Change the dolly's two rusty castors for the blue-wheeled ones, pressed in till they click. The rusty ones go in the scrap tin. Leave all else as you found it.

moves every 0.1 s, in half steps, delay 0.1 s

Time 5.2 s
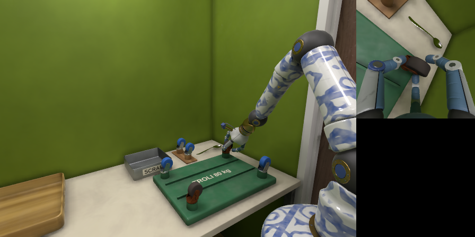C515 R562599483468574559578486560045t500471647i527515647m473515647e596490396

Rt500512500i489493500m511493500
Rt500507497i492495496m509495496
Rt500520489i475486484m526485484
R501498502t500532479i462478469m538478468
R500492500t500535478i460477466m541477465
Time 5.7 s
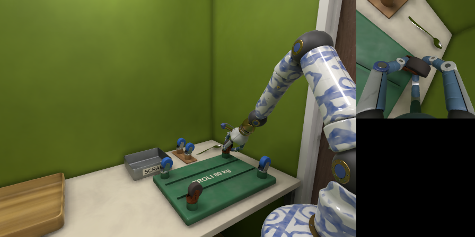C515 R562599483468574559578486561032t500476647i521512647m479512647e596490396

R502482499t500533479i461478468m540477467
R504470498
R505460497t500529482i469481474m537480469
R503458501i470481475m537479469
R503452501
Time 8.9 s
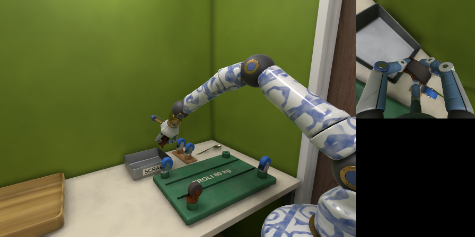C515 R476585481462572559574485566022t500481644i514509643m482511645e559505400

R420514501503498501500
R448516500
R476510501
hold
Rt499527484i473483479m536474465
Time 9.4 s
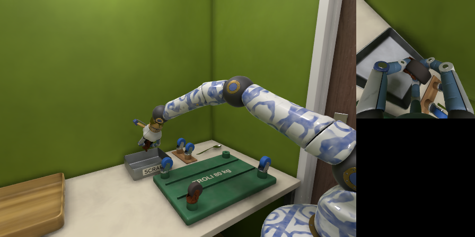C515 R458588481462571559573485566022t500481644i514509643m482511645e547519402

hold
hold
R503512505
R505528509499500503500
R506546508
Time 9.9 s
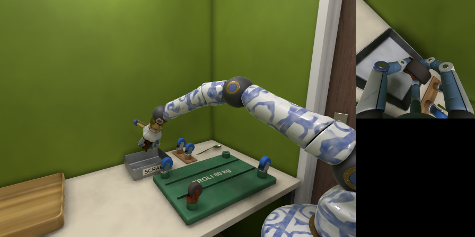C515 R458589481461571559573485566022t500481644i514509643m482511645e547519402

R504554503t499527484i474483480m536473464
R502560499
R500558500e481526498
R501548502
R500534500
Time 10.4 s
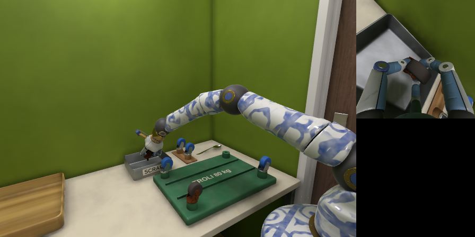C515 R459603483460571559573486567022t500481644i514509643m482511645e545526403

R502520499
Rt499527484i474484481m536473463
hold
hold
Rt499515493i486491492m522484485
Rt500500501i499500500m501500500
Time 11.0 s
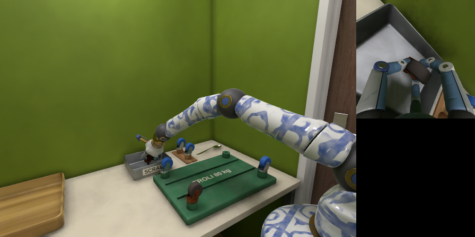C515 R459608483460570559573486566022t500481644i514509644m482511645e543528403

Rt500499500i501500500m499500500
Rt500498500i500500499m499500500
Rt500498500i500500499m499500500
Rt500497500i501501499m498500500
Rt500488502i511506501m491504500
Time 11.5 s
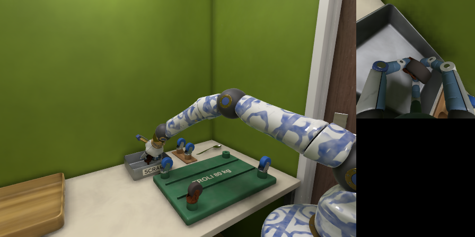C515 R459608482460571559573486567026t500479644i517510644m480512646e543528403

Rt500479502i519510501m486507500
Rt500476502i515508502
Rt500482501m493504500
Rt500497501m497502501
Rt500505501
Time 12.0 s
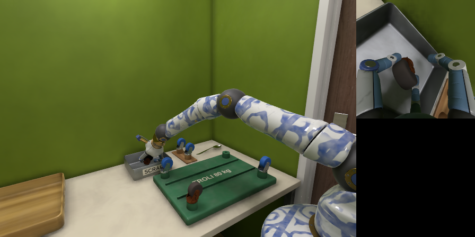C515 R459608483460571559573486567064t500455646i533519646m467519646e543528403

hold
Rt500504500
hold
hold
hold
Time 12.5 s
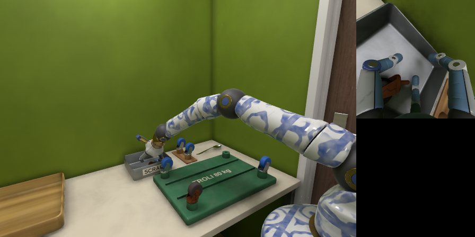C515 R459608482460571559573486567062t500460647i533519646m466520647e543528403

hold
R500478500t500499500i502501501m499500500
R501454497t500494500i507504501m494503500
R506424490499502498500t500488500i511507500m490506500
R511406483496502497500t500488500i511506500m489506500
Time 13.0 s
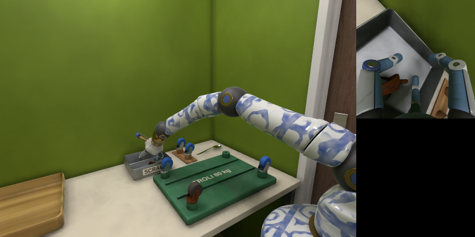C515 R459604482460571559573486567065t500459647i535520647m465520647e544526403

R520398465496502497500
R528404450496504497500
R538422429495504496500
R545442416495504494500e534408444
R553464405495504494500
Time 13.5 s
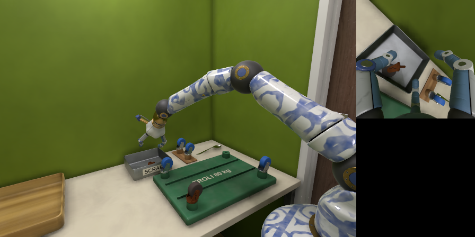C515 R465580472463573558575486565089t500447647i546526647m454526647e553505396

R554482400493506495500
R556494399493506495500
R556498399493506495500
R555500397495506494500
R555502397495506494500
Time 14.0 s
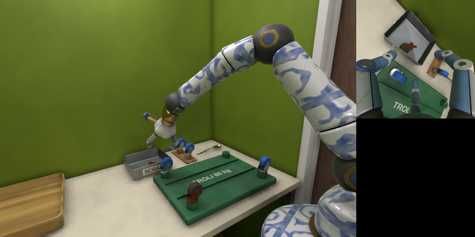C515 R479575447468576556577486563089t500447647i546526647m454526647e561486380

R555502397493506495500
R555502397493506495500
R555502397493506495500
R555502397495506494500
R555502397495504494500
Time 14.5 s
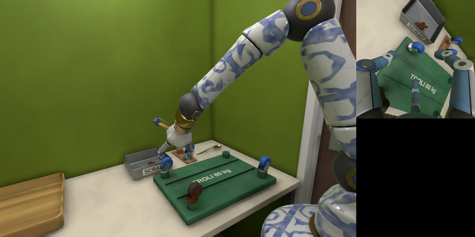C515 R494575421474580554579486560089t500447647i546526647m454526647e570475363

R556504399493504495500
R556508399493504495500
R556514399495506496500
R551524406495504496500
R545536421
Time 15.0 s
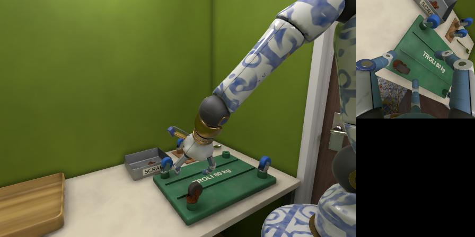C515 R509577395478582552581485557089t500447647i546526647m454526647e581470347

R530544453496502497500
R512542480
R503528496
hold
hold
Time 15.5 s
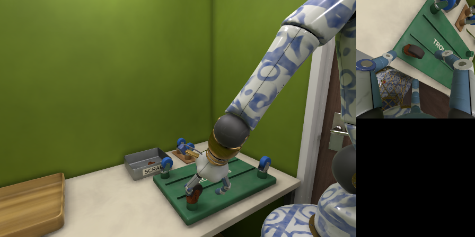C515 R516586385480584551581485556089t500447647i546526647m454526647e579470347

hold
hold
hold
hold
hold
